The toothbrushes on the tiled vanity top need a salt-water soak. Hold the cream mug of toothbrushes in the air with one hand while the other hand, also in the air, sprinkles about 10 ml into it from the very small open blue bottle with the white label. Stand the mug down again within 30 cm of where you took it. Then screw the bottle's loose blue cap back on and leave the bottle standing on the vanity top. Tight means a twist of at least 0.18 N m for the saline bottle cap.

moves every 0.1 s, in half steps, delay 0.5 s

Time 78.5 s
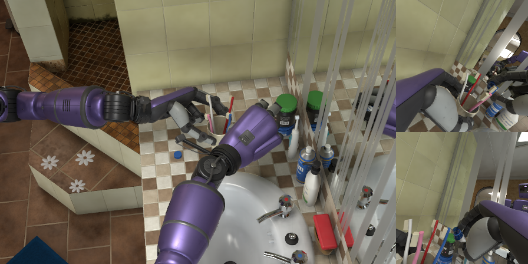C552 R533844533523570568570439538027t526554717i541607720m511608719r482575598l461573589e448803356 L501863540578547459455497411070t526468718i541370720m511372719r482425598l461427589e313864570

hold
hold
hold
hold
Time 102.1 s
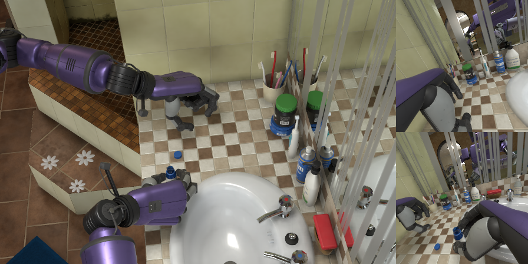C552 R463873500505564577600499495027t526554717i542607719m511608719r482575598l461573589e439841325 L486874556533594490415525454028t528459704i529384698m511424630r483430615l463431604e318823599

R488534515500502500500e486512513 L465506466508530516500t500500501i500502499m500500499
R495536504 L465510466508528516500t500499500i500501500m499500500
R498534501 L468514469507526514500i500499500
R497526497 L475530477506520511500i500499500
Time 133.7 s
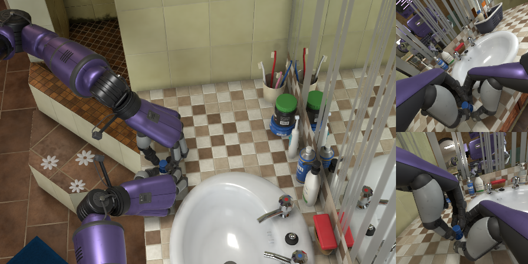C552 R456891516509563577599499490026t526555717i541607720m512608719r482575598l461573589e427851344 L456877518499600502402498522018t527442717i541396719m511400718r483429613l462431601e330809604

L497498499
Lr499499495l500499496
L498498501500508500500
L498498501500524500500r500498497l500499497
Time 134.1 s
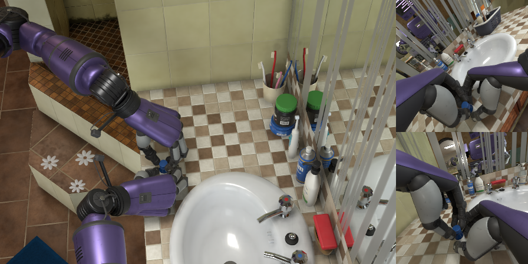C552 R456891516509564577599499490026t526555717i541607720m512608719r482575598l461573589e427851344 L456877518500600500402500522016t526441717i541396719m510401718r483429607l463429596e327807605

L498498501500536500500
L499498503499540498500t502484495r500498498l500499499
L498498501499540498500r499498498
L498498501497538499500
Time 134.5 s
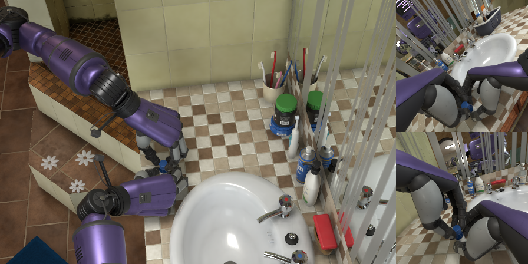C552 R456891516509564577599499490026t526555717i541607720m512609719r482575598l461573589e427851344 L456877517500600500403500523016t526441717i541396719m510401718r482428601l462428591e327807605

L498498501497538499500
L499498503497538499500
Rt501524493 L498498501498540501500
R498500501499498498500 L497498499498540501500i498511497m501504499r500499499
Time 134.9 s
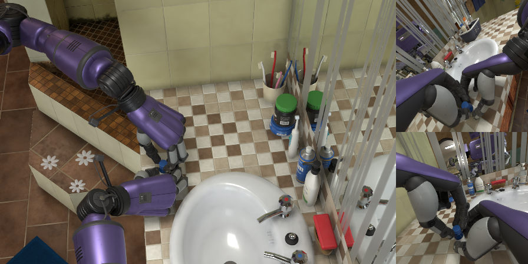C552 R456891516509564577599499490026t526555717i541607720m512609719r482575598l461573589e427851344 L456878518499600501413499548016t526441717i541396719m510401718r483426599l461427589e327804606

L497500499501540502500
R499500503 L495500498501542502500
L495500498501542504500m501500499
L495500498503542503500
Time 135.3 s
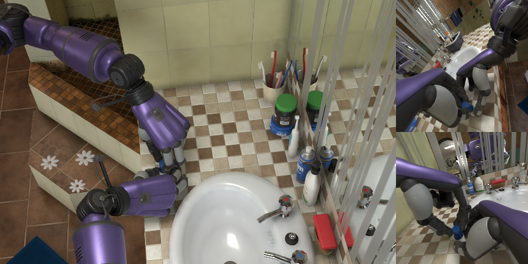C552 R456891516509563577599499489026t526555717i541607720m512608719r482575598l461573589e427851344 L457877518501600500431500572016t527441717i541395719m510403718r482426598l461427589e329804606

L497500497503536503500
Lt498484495
hold
L496498501503500503500
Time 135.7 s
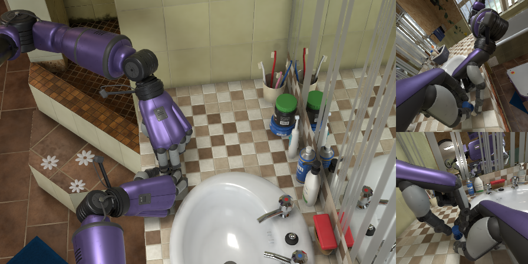C552 R456891516510562578599498489027t527555717i541607720m512608719r482575598l461573589e427852343 L457877518502600499457502590015t529441717i541395720m510405718r482425598l461427589e335809603

hold
hold
L496500499503514501500
L496500499503528501500
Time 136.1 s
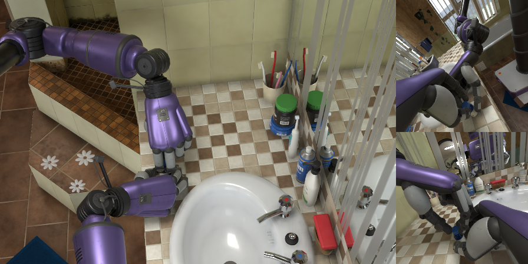C552 R456891516509563577599499490027t526555718i541607719m512608719r482575598l461573589e427851343 L457877518501600499475501597015t528441717i541395720m511403718r482425598l461427589e342814600

L497500499503534501500
L498498501503534501500
L496498501503534503500e577522465
L498498501505534502500t499486496i498512496m500504499
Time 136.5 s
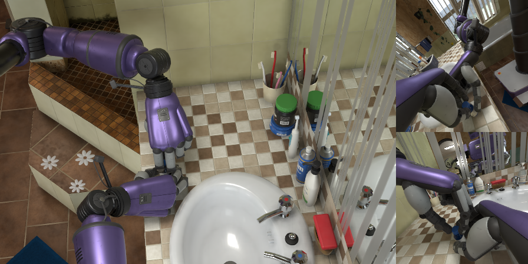C552 R456891516509563577599499490027t526555718i541607719m512608719r482575598l461573589e427851343 L457877518501600499477501597016t527440717i541395720m511402718r482425598l461427589e343814600

L499498503505534502500
L498498501503532501500
L496498501503520501500
hold
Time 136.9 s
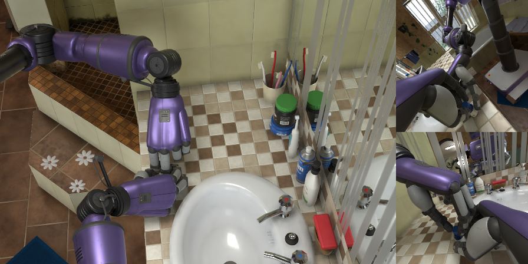C552 R456891516509563577599498490026t526555718i541607719m512608719r482575598l461573589e427851344 L457877518501600498502502600016t527440717i541395720m511401718r482425598l461427589e350817597

hold
Lm500501500
L498498501503502501500
L498498501502512499500
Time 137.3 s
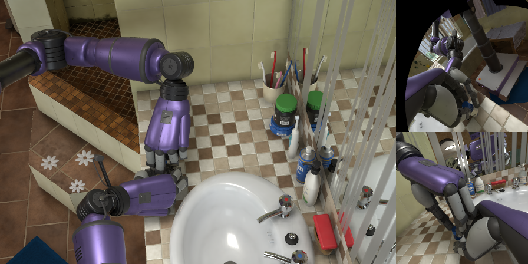C552 R456891516509564577599498490027t527554718i541607719m512608719r482575598l461573589e427851344 L457877518501600498526501596015t527440717i541395720m511403718r482425598l461427589e360819592

L498498501500522500500
L498498501501528502500
L498498501503528501500
Rm499490497 L497498499503528501500
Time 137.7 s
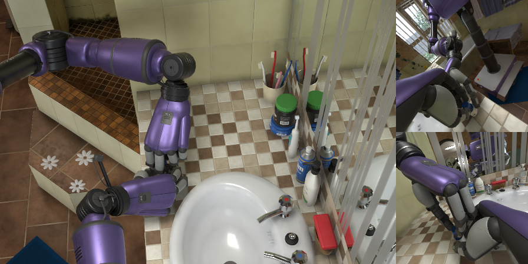C552 R456891516509564577599498490027t527554718i541607719m512608718r482575598l461573589e427851344 L457877518500600500527500596015t527440717i541395720m511402718r482425598l461427589e361819592

L497498499503528501500e559490474
L499498498502528499500e559474480
L500498500502526499500e555472481
L498498501503516501500t496486496i498514495m500499500
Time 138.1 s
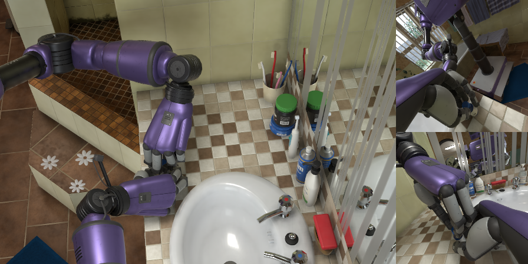C552 R456891516509564577599498490027t528554718i541607719m512607718r482575598l461573589e427851344 L457877518500600499542501591015t528440717i541395720m511403718r482425598l461427589e366820589

L496498501t496484496i498516495m501500500
hold
Rt498526492
L496498501499502498500
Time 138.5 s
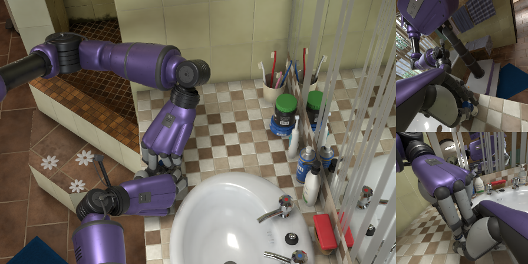C552 R456891516509564577599498490027t528554718i541607719m511607718r482575598l461573589e427851344 L457878518500600499560501580015t528440717i541394720m511404718r482425598l461427589e373817587

L496500501499512498500t497483495i497517495m500501500e533490485
L496500501500520500500t497482494i497518494m500502499e545478482
L498498501500524500500m500502500e550472481
L498500501500526500500m500501500e552474478
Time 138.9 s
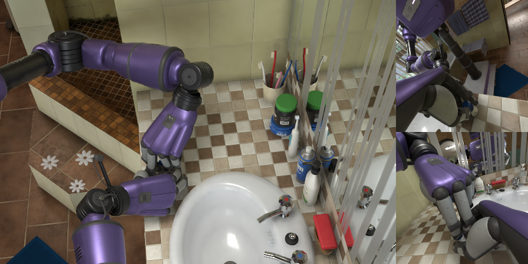C552 R456891516509564576599498490027t528554718i541607719m511607718r482575598l461573589e427851344 L457877518500600500564500577014t528440717i542394720m511404718r482425598l461427589e376815586

L499498503502526499500e550470479
L498498501502524499500e547474477
Rt498526491m500493498 L498498501500514500500
hold
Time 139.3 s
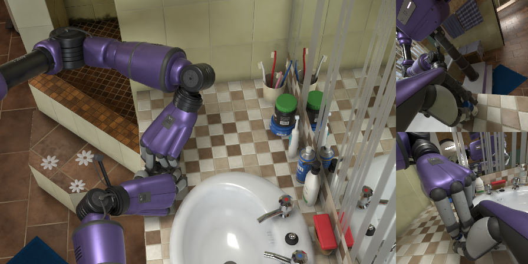C552 R456891516510564576599498490027t528554718i541607719m511606718r482575598l461573589e427851344 L457877518500600499571500571014t528439717i542394720m511405718r482425598l461427589e378812586

hold
hold
hold
Lt498491497i498509497
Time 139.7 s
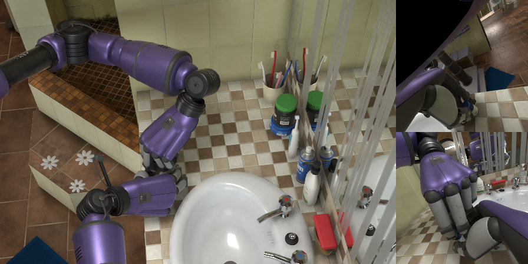C552 R456891516509564577599498490026t528554718i541607720m511605718r482575598l461573589e427851344 L457877518501600500582500557014t527440717i542395720m511405718r482425598l461427589e383805585

Lt501500500i500501500l500500501
Lt500501500i500498500m500498500l500500501
Lt500502500i500497500m500496500l501500500
Lt499503499i500497499m500495500l501500500
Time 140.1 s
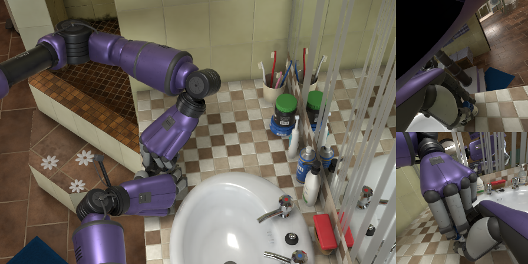C552 R456891516509564577599498490026t527554717i541608720m511605718r482575598l461573589e427851344 L457877518500600499582500557014t527440717i542395720m511405718r482425598l461427589e384804585

Lt499506500i500496500m500488501r500501503l501501503
R499500498 Lt499504500i499497499m500485501r501506506l502505505
Li499500500m500486501r500503510l501502505
Lm500495501r500501506l501502508
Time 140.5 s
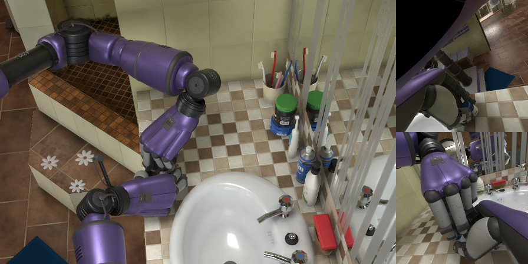C552 R456891516509564577599498490026t526555717i542608720m511606719r482575598l461573589e427851344 L457877518500600499582500557017t528441718i543392720m511405718r482425598l460427589e384804585

Li500502500m500501500r500501504l501501507
Lr500500504l500500505
Lm500502500r500500504l501500503
Lt499500500r500500504l501500503
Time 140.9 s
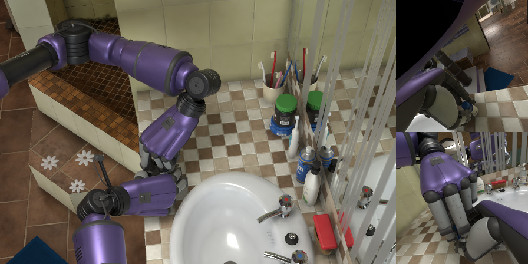C552 R456891516509564577599498490026t525556717i542608720m512607719r482575598l461573589e427850344 L457877518500600500582500557030t527446717i542388720m511393719r483427601l461429592e384804585

Lr500500504
Rt502523493i498487496m499490496 Lr500500504l501501502
hold
hold
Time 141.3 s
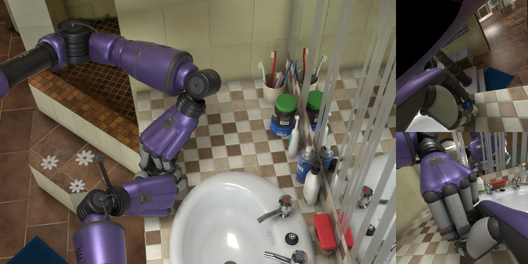C552 R456891516509563577600498490026t525556717i542608720m512608719r482575598l461573589e427851344 L457877518500600499582500557031t527447717i542390719m511389719r483429610l462431601e384804585

L497486499e528480488
L497472499e527466493
L498454505500496500500e521470495
L496448512500490500500
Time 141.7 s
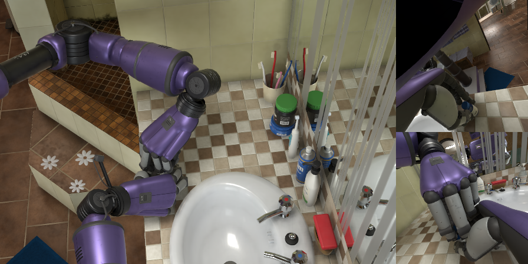C552 R456891516509564577600498490026t525556717i542608720m511608719r482575598l461573589e427851344 L457877518500600500582500557031t526447717i542390719m511390719r483429615l463432604e384804585

L494454525500480500500
L491464537498470501500
L492468543498464501500
L490470546498464501500
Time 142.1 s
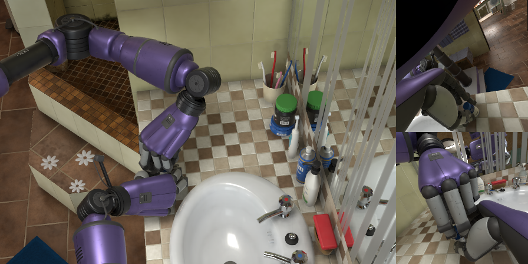C552 R456891516509564577600498490026t525556717i542608720m511607719r482575598l461573589e427851344 L457874518500600500582500557031t526447717i542390719m511390719r483429615l463432604e385800586

L490470546498464501500
L490470546498464501500
Rt503523493 L492470545499464498500e468482517
L492470545499464498500
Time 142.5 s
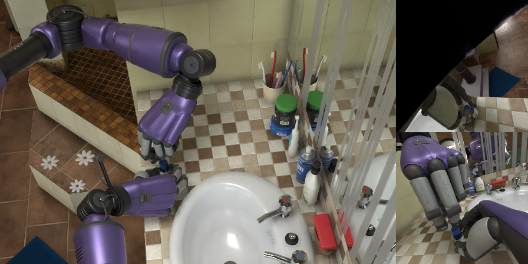C552 R456891516509564577600498490026t525556717i542608720m511607719r482575598l461573589e427851344 L456865524500600501571499570031t526447717i542390719m511390719r483429615l463432604e379795591

L490470544500466500500
L490470544500466500500
L490472546499464498500
L490470546499464498500
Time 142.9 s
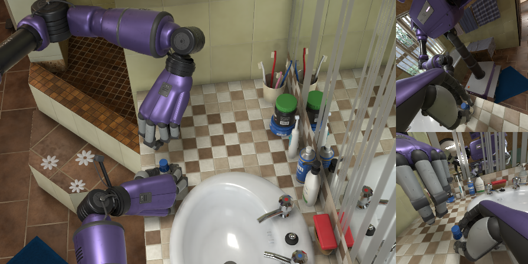C552 R456891516509564577600498490026t525556717i542608720m511607719r482575598l461573589e427851344 L455858534499600500549500587031t526447717i542390719m511390719r483429615l463432604e367792598

L490472539499470498500
L492476532500474500500
L495484523500482500500
L496490514500490500500
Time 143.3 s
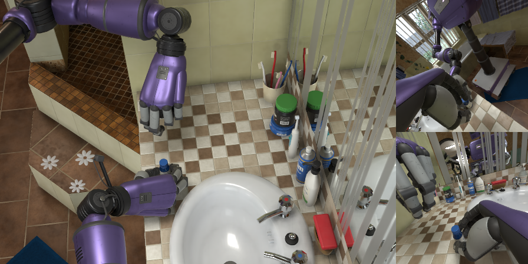C552 R456891516509564577600498490026t525556717i542608720m511607719r482575598l461573589e427851344 L454852543499600501523499597031t526447717i542390719m511390719r483429615l463432604e354787603

L496496506500496500500
hold
hold
Rt503517495i498490497m500492497
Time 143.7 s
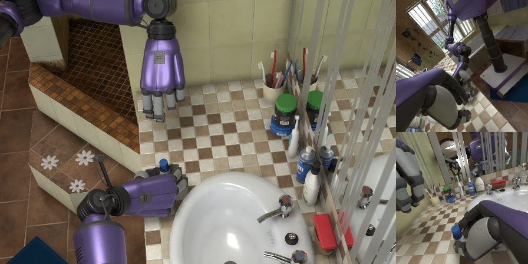C552 R456891516509564577600498490026t525556717i542608720m511607719r482575598l461573589e427851344 L453847552499600501500499600031t526447717i542390719m511390719r483429615l463432604e343783607

Rt501506499i499497499m500497499
Rt500499500i500501500m500501500l500500501
Rt500498500i500502500m500502500l500500501 L498498501
Rt500497500i500503500m500503500l501500500
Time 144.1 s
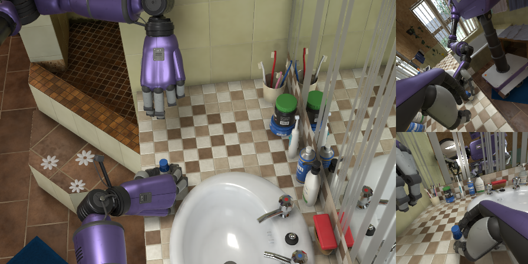C552 R456891516509564577600498490026t525556717i542608720m511607719r482575598l461573589e427851344 L452846553499600500497500600031t526447717i542390719m511390719r483429615l463432604e340782608

Rt500497500i500503500m500504500l501500500
Rt500488500i500512499m500513500r501496505l502497504
Rt500490500i500510499r501495507l501498505
Rr500499509l501498507
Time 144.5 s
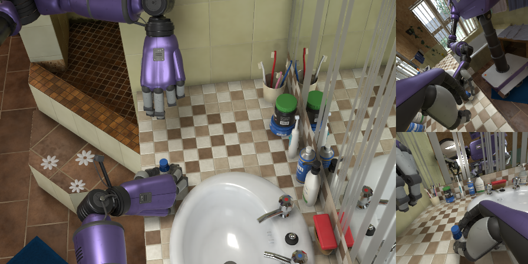C552 R456891516509564577600498490029t526554717i542610720m511609720r482575598l461573589e427851344 L452846553499600500498500600031t526447717i542390719m511390719r483429615l463432604e340782608

Ri500501500m500502500r500499506l501499504
R497498499l502496506 L497498499499498498500
R497494491r500500504l501498507 L497494499499494498500
R495486480t501500501r500500504l501499506 L497492497500490500500
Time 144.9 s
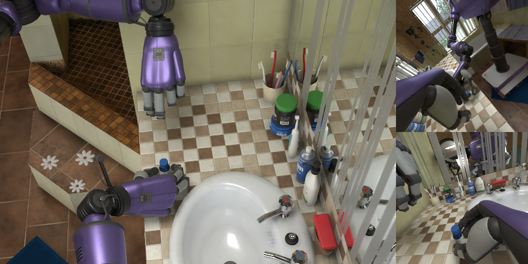C552 R456891516509564577600498490046t526546717i542619720m512618719r483573601l461571592e427851344 L452846553499600500498500600031t526447717i542390719m511390719r483429615l463432604e340782608

R495476466r500500504e517492469 L496486495500480500500
R493468454r500500504e524490458 L498484494500472500500
R491460444r500500503e525490449 L498480494499468498500
R491454437e525488445 L497480492499466496500
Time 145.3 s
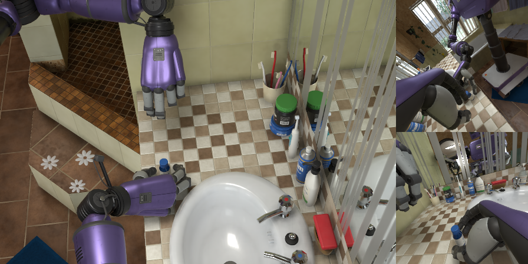C552 R456891516509564577600498490054t526542717i542622719m512623720r483571609l463568599e427851344 L453846553500600500497500600031t526447717i542390719m511390719r483429615l463432604e340782608

R491444437r500499501e527482444 L498478494501464496500
R491436436e529478443 L496478493499466496500
R490432434e529476443 L496478495499466496500
R490432434e527474444 L498480494499466498500
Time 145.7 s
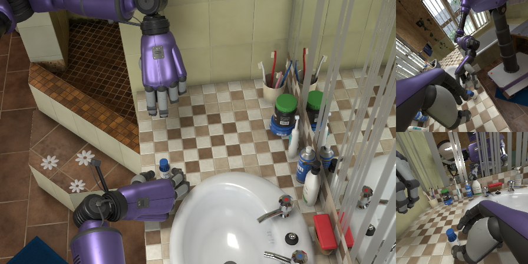C552 R455885507509563577599498490054t526542718i542622719m512623720r483571614l463568604e430850338 L453844552498600501480499598031t526447717i542390719m511390719r483429615l463432604e336780609

R492438441e525474449 L498482494499470498500
R493446449e521476457 L498484494499474496500
R493462467e516482467 L497488497499482496500
R493476479e509488478 L496492499499490498500
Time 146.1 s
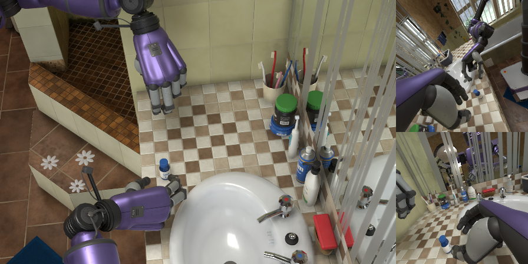C552 R454873493510563577599498489054t526542718i542622719m512623720r483570616l463568604e434848326 L453840550499600501455499589030t526447717i542390719m511390719r483429615l463432604e326777610

R497488492
L498498501
hold
hold
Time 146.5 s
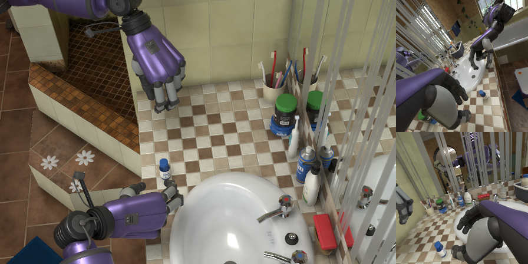C552 R452860480509563577599498490054t526542718i542622719m512623720r483570616l463568604e439843316 L453837549499600501436499577030t526447717i542390719m511390719r483429615l463432604e319774610

R496498499
hold
L497498499
hold
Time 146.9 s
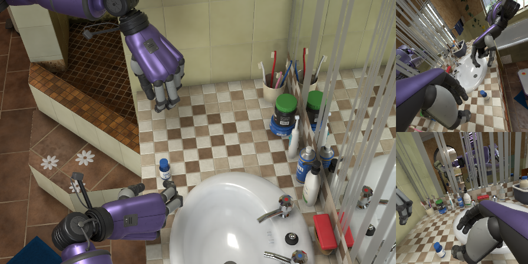C552 R452858479509564577600498490054t526542718i542622719m512623720r483570616l463568604e440842314 L453836549500600501434499575030t526447717i542390719m511390719r483429615l463432604e317773610

L497496499
hold
hold
hold
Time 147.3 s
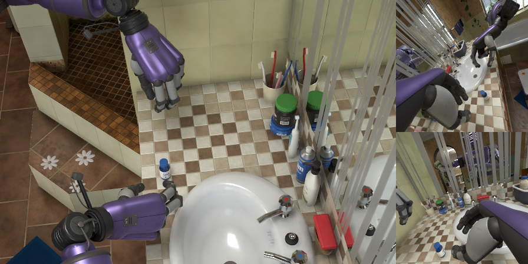C552 R452858479509564577600498490054t526542718i542622719m512623720r483570616l463568604e440842314 L453836549500600501434499575030t526447717i542390719m511390719r483429615l463432604e317773610

hold
hold
hold
hold
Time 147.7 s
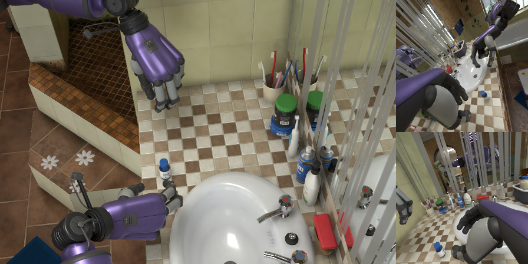C552 R452858479509564577600498490054t526542718i542622719m512623720r483570616l463568604e440842314 L453836549500600501434499575030t526447717i542390719m511390719r483429615l463432604e317773610

hold
hold
hold
hold
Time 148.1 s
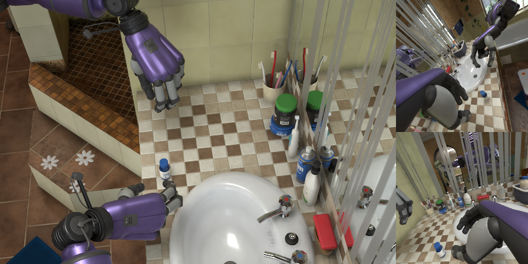C552 R452858479509564577600498490054t526542718i542622719m512623720r483570616l463568604e440842314 L453836549500600501434499575030t526447717i542390719m511390719r483429615l463432604e317773610

hold
hold
hold
hold
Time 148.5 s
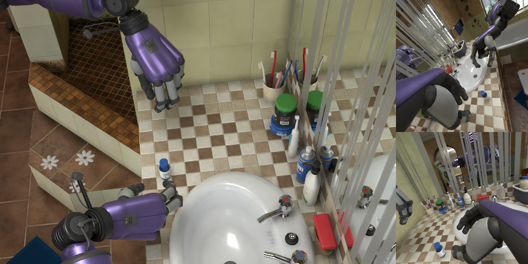C552 R452858479509564577600498490054t526542718i542622719m512623720r483570616l463568604e440842314 L453836549500600501434499575030t526447717i542390719m511390719r483429615l463432604e317773610

hold
hold
hold
hold
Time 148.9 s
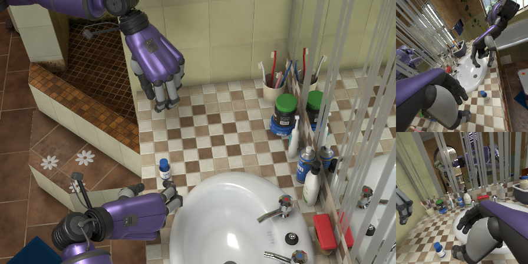C552 R452858479509564577600498490054t526542718i542622719m512623720r483570616l463568604e440842314 L453836549500600501434499575030t526447717i542390719m511390719r483429615l463432604e317773610

done
